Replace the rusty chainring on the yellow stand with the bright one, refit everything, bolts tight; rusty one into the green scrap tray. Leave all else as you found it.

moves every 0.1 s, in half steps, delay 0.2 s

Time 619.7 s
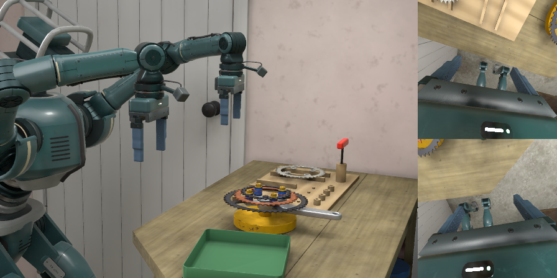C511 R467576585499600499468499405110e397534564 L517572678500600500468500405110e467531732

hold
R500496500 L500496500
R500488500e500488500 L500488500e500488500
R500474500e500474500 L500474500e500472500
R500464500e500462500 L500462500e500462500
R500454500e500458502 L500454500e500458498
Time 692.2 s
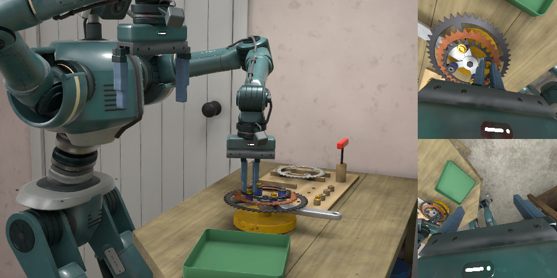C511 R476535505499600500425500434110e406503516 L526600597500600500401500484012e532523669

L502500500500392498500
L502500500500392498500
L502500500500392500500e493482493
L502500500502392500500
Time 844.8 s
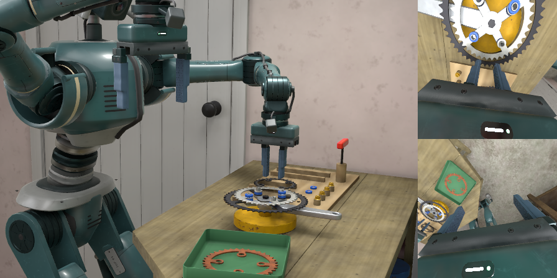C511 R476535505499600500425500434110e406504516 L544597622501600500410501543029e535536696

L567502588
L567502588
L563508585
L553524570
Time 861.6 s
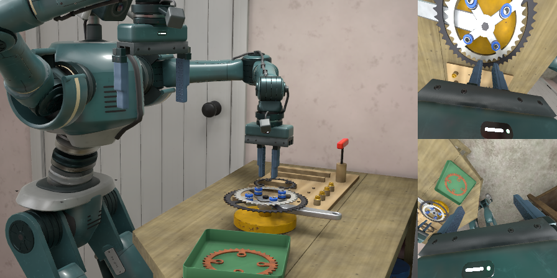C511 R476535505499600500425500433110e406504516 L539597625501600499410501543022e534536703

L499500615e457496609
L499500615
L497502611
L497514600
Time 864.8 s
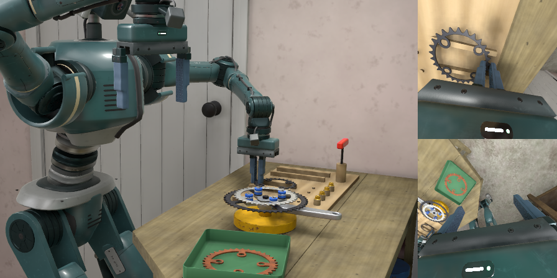C511 R476535505499600500425500434110e406503516 L537616674500600500410500543010e513542743

L500452498
L499438494e500480502
L496432485e509480495
L493442463e524484475
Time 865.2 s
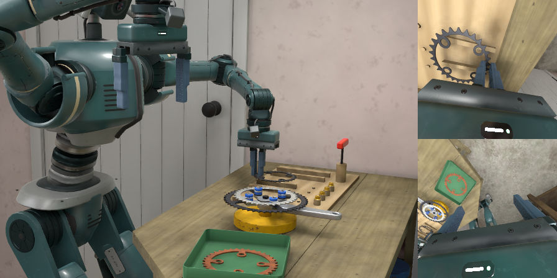C511 R476535505499600500425500434110e406503516 L537607674500600500410500543010e512540743

L488460438e541484453
L483480415
L479494398
L478498392
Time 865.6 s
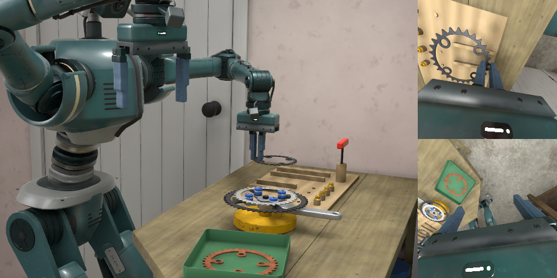C511 R476536505499600500425500434110e406503516 L535596664500600500410500543010e520536734

L478500392
L478500392
L478500392e533494391
L478500392e523490388
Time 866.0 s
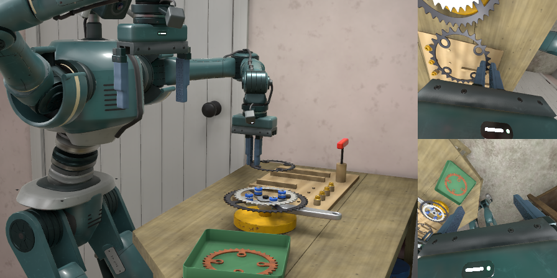C511 R476535505499600500425500434110e406503516 L531596643500600500410500543010e530536717

L479500396
L482500411
L485500427
L490504452
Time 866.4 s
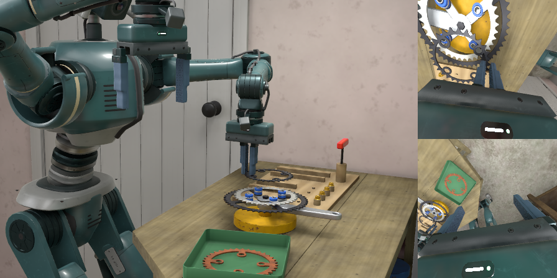C511 R476535505499600500425500434110e406503516 L526596616500600500410500543010e536535688

L494506473
L498504488
hold
hold
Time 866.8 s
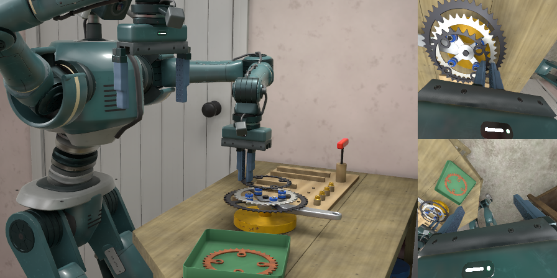C511 R476535505499600500425500434110e406503516 L524597607500600500410500543010e535536680

hold
L500508500
L500516500
L500520500
L500518500
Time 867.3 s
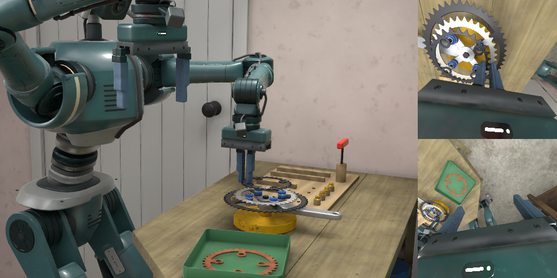C511 R476535505499600500425500434110e406503516 L524598607500600500410500543010e535537680

L500514500
L500508500
L500506500
L500506500
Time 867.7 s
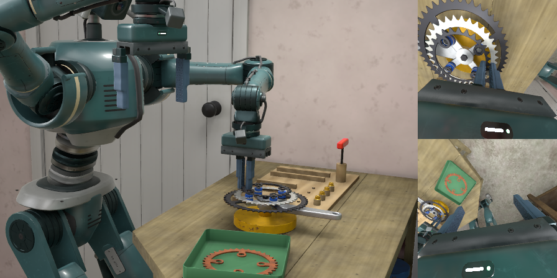C511 R476535505499600500425500434110e406503516 L524601607500600500410500543010e535539680

hold
hold
hold
L500500500500500500510
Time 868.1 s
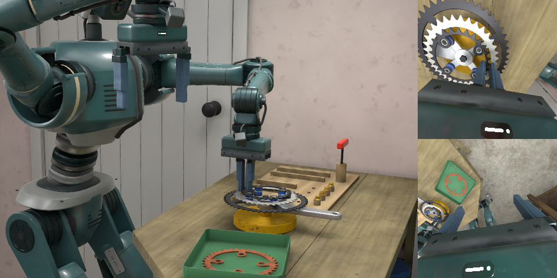C511 R476535505499600500425500434110e406503516 L524603607500600500410500543010e535539680

hold
hold
hold
hold
